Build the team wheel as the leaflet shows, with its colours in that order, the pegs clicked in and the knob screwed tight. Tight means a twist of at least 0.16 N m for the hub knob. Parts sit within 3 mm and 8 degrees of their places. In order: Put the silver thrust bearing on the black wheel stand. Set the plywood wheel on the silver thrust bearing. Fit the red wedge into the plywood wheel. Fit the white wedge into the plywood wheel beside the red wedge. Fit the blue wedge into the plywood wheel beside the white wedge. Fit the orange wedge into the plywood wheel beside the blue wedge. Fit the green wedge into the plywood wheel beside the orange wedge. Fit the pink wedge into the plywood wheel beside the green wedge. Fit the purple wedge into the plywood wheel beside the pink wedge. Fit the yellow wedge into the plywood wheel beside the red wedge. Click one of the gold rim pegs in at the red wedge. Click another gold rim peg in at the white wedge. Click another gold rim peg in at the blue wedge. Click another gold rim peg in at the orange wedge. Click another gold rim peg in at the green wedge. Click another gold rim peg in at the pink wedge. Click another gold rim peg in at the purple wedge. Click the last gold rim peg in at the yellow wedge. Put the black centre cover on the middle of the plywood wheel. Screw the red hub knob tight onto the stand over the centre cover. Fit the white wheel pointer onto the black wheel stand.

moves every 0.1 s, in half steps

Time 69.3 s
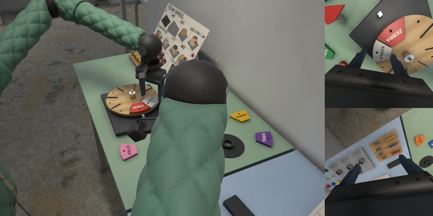C537 R511607330500600500485500599110e478583213 L490656478500600500417500555069e384583544

L560472445500580500500e587478465
L560490440500584500500e593488463
L558494441500584500500e588494464
L550496440500584500500e583496463
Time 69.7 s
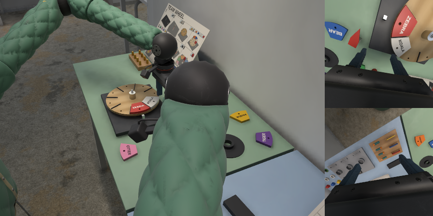C537 R512607330500600500485500599110e478583213 L503653467500600500462500592069e399579538

L546496437501584498500e581502463
L540496435501584498500e577506465
L535498431498586499500e573508463
L529498429498586499500e569508462
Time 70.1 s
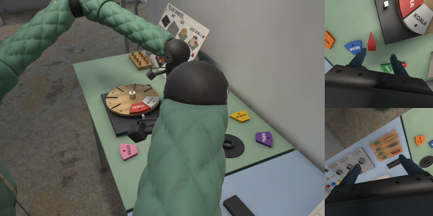C537 R512607330500600500485500599110e478583213 L512652453500600500521500598069e413579531

L523502424500586500500e570510460
L519504419500586500500e571512459
L515516421500582500500e567518461
L511534433498576499500e561528466
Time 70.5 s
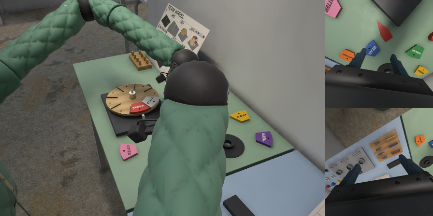C537 R512607330500600500485500599110e477583213 L516654437500600500574500568069e426580523

L509552449498568499500e553538473
L505556471498548499500e539536482
L501550486500526500500e528534489
L498530496500510500500
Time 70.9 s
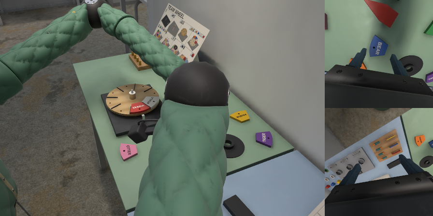C537 R512607330500600500485500599110e478583213 L518665429500600500593500537069e433586520

L496514499
L497502500
hold
L499498502
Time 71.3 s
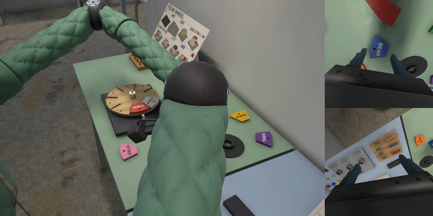C537 R511607330500600500485500599110e477583213 L518668429500600500593500536069e434587520

hold
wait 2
L498496503
L496496505
hold
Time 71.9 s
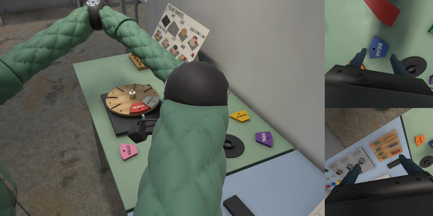C537 R512607330500600500485500599110e477583213 L518668429500600500593500536069e434587520

hold
hold
L496508502
L495518504
L495528504
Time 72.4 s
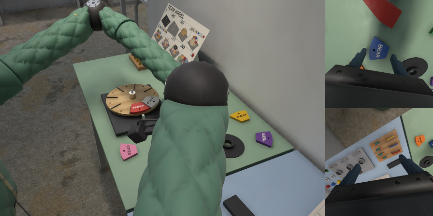C537 R512607330500600500485500599110e477583213 L518669430500600500593500536069e434589521

L496532502
L496526502
L498512503
L497502500
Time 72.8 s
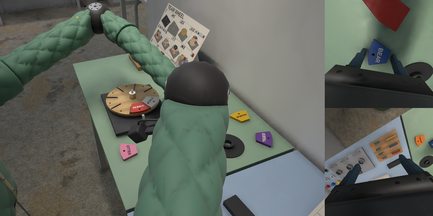C537 R512607330500600500485500599110e477583213 L517675430499600500593500536069e434591521

L497498500e508500493
L497498500
hold
L499496502498502499460
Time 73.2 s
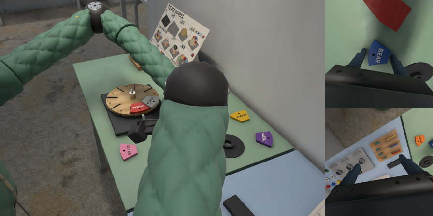C537 R512607330500600500485500599110e477583213 L517675430499600500593500536069e434591521

L499496502498502499460
L497498500500500500460
L497498500500500500460
L497498500500500500490
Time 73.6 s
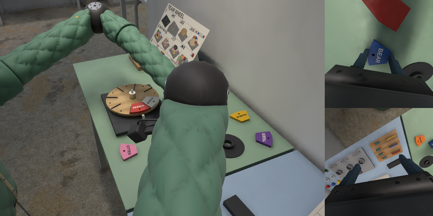C537 R512607330500600500485500599110e477583213 L517675430500600500594500535056e434591521

L499498502501500498490
L499496502501500498490
L497488500500498500500
L496474502500492500500
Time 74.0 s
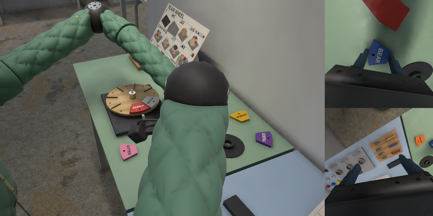C537 R512607330500600500485500599110e477583213 L517674430500600500593500536056e434590521

L496448505500470500500
L496428512500446500500e490466497
L496420522500430500500e482460501
L493422535500424500500e475462506
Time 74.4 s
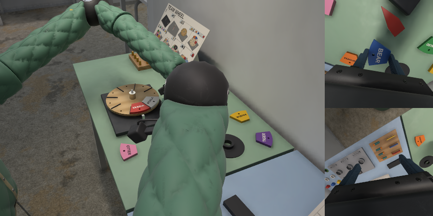C537 R511607330500600500485500599110e477583213 L517660433500600500572500570056e430583521

L491436548500420500500e466470515
L491454558500420500500e467482517
L490472566500420500500e464490521
L490480570500420500500e464492521
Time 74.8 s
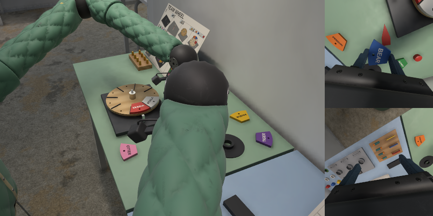C537 R512607330500600500485500599110e478583213 L515652445500600500522500598056e421578526

L487490570500420500500e464496521
L485494566500420500500e466502522
L482498567500420500500e466504522
L480498565500422500500e465500519
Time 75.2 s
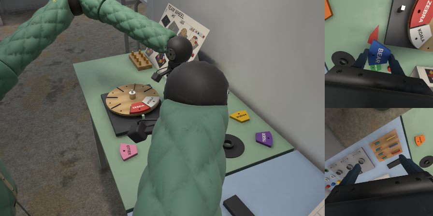C537 R512607330500600500485500599110e477583213 L513651459500600500465500594056e411577531

L476498565500422500500e463500519
L473498565500418500500e459504521
L469496564500418500500e460504520
L464498563500418500500e457506520
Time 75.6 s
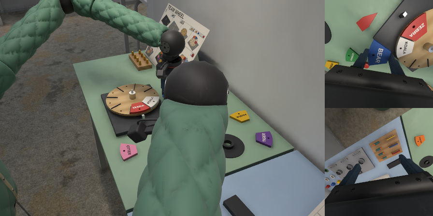C537 R511607330500600500485500599110e477583213 L507651472500600500419500559056e401577536

L461496561500420500500e454506520
L458498561502422501500e451508521
L453496562502420501500
L449500564500420500500e444540530
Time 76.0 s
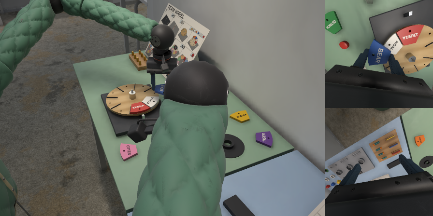C537 R511607330500600500485500599110e478583213 L498651485500600500400500505056e388578541

L450504560500428500500e447548530
L451514558500436500500e449540524
L462520544500454500500
L474524531502474501500
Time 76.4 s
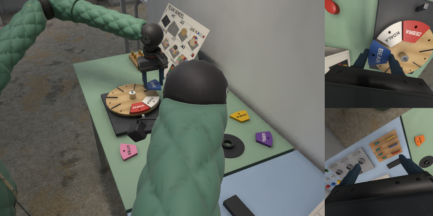C537 R511607331500600500485500599110e478583213 L490655496500600499406500466056e375586547

L486518515502490501500
L495510504
hold
hold
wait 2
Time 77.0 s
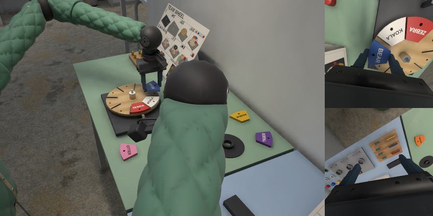C537 R511607330500600500485500599110e478583213 L489657497500600500407500463056e373588548

hold
L501496496
hold
hold
hold
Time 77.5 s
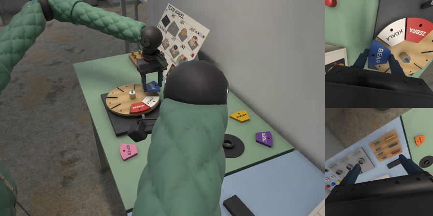C537 R511607330500600500485500599110e478583213 L489657497500600500407500464056e374588548

L497506498
L497518498
L497524498
L498522499
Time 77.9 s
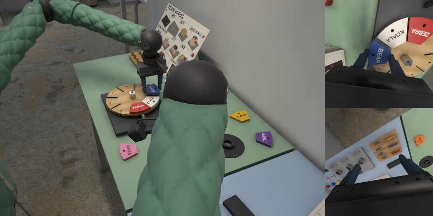C537 R511607330500600500485500599110e478583213 L489661497500600500407500464056e374589548

L498516499
L497510498
L494504498
L492502497
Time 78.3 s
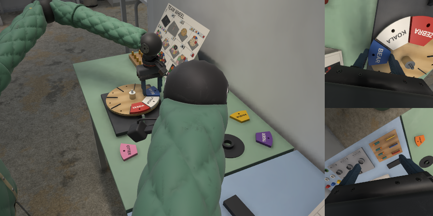C537 R511607330500600500485500599110e478583213 L488664497500600500407500464056e374591548

L492500497
L495498496
L497498498
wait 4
L498498499500500500513
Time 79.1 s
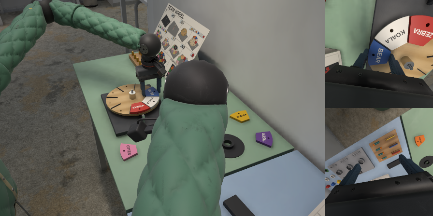C537 R511607330500600500485500599110e478583213 L488664496500600500407500464056e374591549

hold
hold
hold
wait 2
L497490498
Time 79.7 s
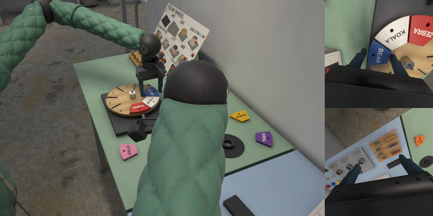C537 R511607330500600500485500599110e478583213 L488665496500600500407500464069e374591549

L497480498e508488496
L500466490501514498500e512482494
L505450474500536500500e522478491
L510452454500556500500e537478488
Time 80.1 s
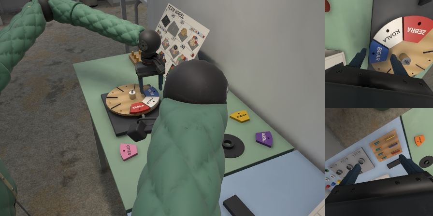C537 R511607330500600500485500599110e478583213 L488659494500600500403500474069e374588548

L513464440500572500500e551478483
L515478431500578500500e556480482
L515486431500580500500e557484481
L514488435500580500500e557488481
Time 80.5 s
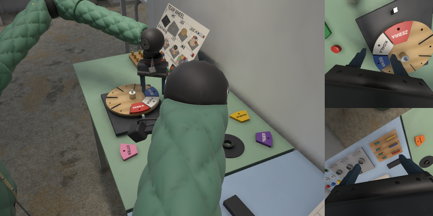C537 R512607330500600500485500599110e478583213 L491654481500600500404500528069e382584545

L512492438500580500500e555490481
L512492438500580500500e555492481
L512496441500578500500e555496481
L513496440500580500500e555496481
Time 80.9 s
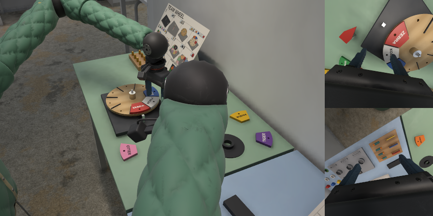C537 R511607330500600500485500599110e478583213 L494653469500600501434500576069e392582542

L511496443500580500500e553498480
L511496443499582502500e553500480
L511496446499580502500e554502478
L511498446498580499500e553502477
